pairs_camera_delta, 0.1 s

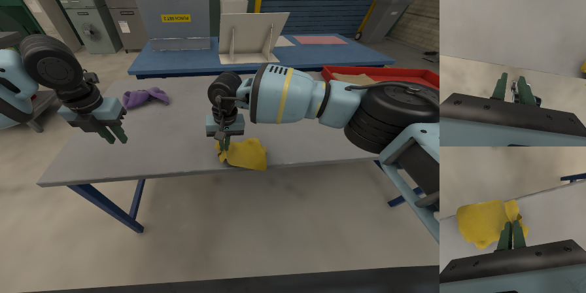R 15 1 541, 1 66 75, -100 5 -4, 5. L -287 -22 439, 0 58 81, 100 -3 3, 24. Base. Head -3 48. Camera 482, 0 -67 -74

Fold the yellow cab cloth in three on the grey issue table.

R: position x=-15 y=+12 z=+9 rotation rx=+0.1 ry=+0.0 rz=+0.1 grip=-1 | L: position x=+0 y=+0 z=+0 | base forward=+0 left=+0 turn_left=+0.0
